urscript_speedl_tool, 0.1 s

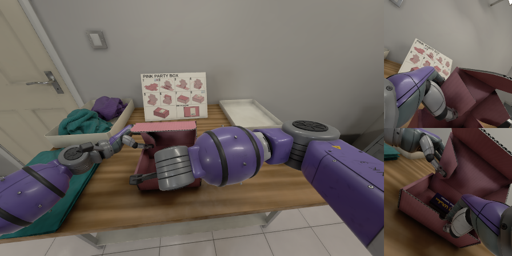R -57 397 260, -1 100 1, -7 -1 100, 0, tips 15 40 123, 20 52 124, 3 52 124, -13 52 122. L -155 317 377, 93 33 16, 6 28 -96, 35, tips 14 -11 124, 21 -60 126, 4 -62 125, -12 -58 122. Base. Camera 463, 0 59 81, 100 0 0

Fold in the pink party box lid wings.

speedl(in_tool([0.000, 0.000, 0.000, 0.00, 0.00, 0.00]), a=5) # right
rq_move(255) # right
set_thumb([0.000, 0.000, 0.000]) # right
set_index([0.000, 0.000, 0.000]) # right
set_middle([0.000, 0.000, 0.000]) # right
set_ring([0.000, 0.000, 0.000]) # right
speedl(in_tool([0.009, -0.015, 0.016, 0.00, 0.00, 0.00]), a=5) # left
rq_move(255) # left
set_thumb([0.010, -0.164, -0.070]) # left
set_index([-0.010, 0.090, -0.050]) # left
set_middle([0.010, 0.050, -0.028]) # left
set_ring([-0.001, 0.023, -0.017]) # left
set_base([0.000, 0.000, 0.00])
